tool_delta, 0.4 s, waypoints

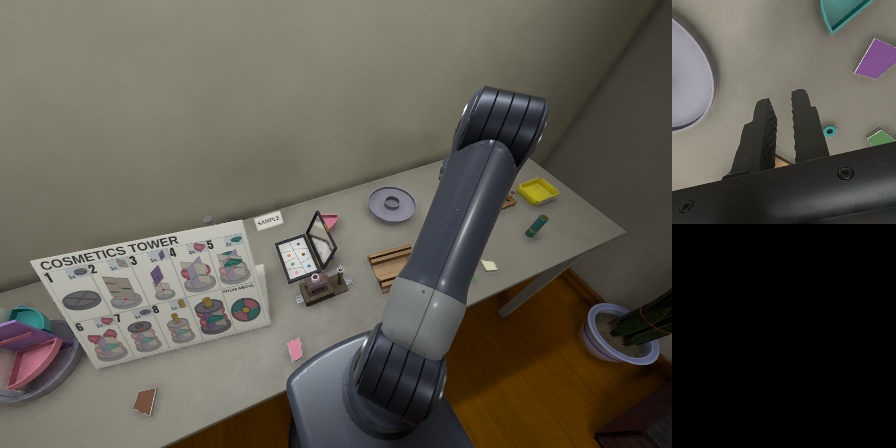R 346 622 595, -1 100 0, 95 1 -32, 15. Base. Camera 760, 0 78 62, 100 0 0

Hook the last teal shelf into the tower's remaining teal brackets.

R570558582500500531500 B500500500
